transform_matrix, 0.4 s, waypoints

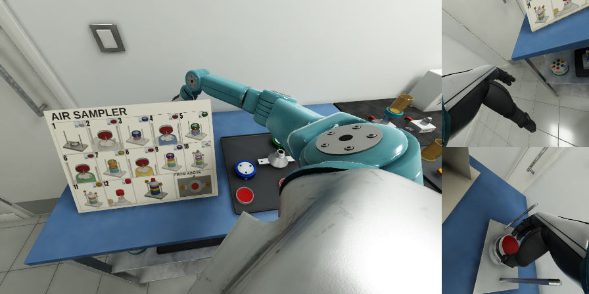R 616 -418 908, 0 0 -100, 93 36 0, 49, tips 15 13 124, 22 76 125, 4 77 125. L 364 196 892, -6 0 -100, -100 0 6, 96, tips 15 12 123, 21 -106 124, 4 -106 125. Base. Head -53 46. Camera 118 -64 1361, 42 -55 -72, -80 -61 0
right matrix: -0.362 0.932 0.004 0.616 0.932 0.362 0.001 -0.418 0.000 0.004 -1.000 0.908; gripper: 0.049; thumb: 0.015 0.013 0.124; index: 0.022 0.076 0.125; middle: 0.004 0.077 0.125
left matrix: 0.000 -0.998 -0.060 0.364 -1.000 0.000 0.002 0.196 -0.002 0.060 -0.998 0.892; gripper: 0.096; thumb: 0.015 0.012 0.123; index: 0.021 -0.106 0.124; middle: 0.004 -0.106 0.125
base: 0.000 0.000 0.000
head: -0.919 0.801

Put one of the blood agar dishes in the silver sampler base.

right matrix: -0.362 0.932 -0.002 0.616 0.932 0.362 -0.005 -0.418 -0.004 -0.003 -1.000 0.898; gripper: 0.035; thumb: 0.016 0.024 0.123; index: 0.021 0.069 0.124; middle: 0.004 0.072 0.124
left matrix: 0.000 -0.999 -0.053 0.365 -1.000 0.000 0.004 0.195 -0.004 0.053 -0.999 0.892
